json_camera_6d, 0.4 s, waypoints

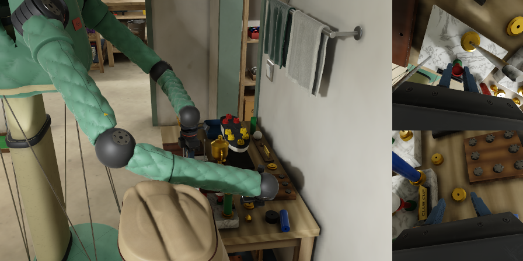R 208 262 1501, -9 38 92, 99 -8 13, 60. L -27 127 1691, 0 88 47, 39 43 -81, 25. Base. Camera 980, 0 -89 -46
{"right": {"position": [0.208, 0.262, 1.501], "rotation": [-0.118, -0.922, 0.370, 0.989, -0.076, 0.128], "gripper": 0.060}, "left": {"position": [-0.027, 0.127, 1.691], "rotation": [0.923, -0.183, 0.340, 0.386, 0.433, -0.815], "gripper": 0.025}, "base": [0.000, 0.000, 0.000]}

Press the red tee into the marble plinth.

{"right": {"position": [0.208, 0.262, 1.501], "rotation": [-0.118, -0.922, 0.369, 0.989, -0.076, 0.128], "gripper": 0.060}, "left": {"position": [-0.027, 0.139, 1.697], "rotation": [0.922, -0.183, 0.340, 0.386, 0.429, -0.817], "gripper": 0.000}, "base": [0.000, 0.000, 0.000]}
